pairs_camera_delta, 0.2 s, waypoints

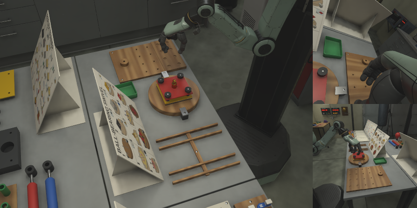R 77 -251 1433, 2 66 75, -96 -20 20, 46, tips 19 23 148, 30 88 150, 8 88 150, -13 48 79. Base. Camera 1071, -2 -66 -75

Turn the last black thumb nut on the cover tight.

done
